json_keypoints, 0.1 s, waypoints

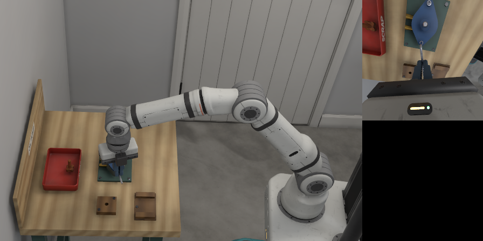R 675 88 80, -2 -1 -100, -91 -42 2, 4. Camera 493 1197 1427, 1 -71 -70, -99 -10 9
{"arm": {"points": [677.0, 88.7, 200.1, 685.4, 93.1, 79.9, 663.8, 83.1, 80.3]}}

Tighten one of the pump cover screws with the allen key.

{"arm": {"points": [687.0, 91.6, 197.0, 695.6, 93.9, 76.9, 676.3, 88.5, 77.1]}}
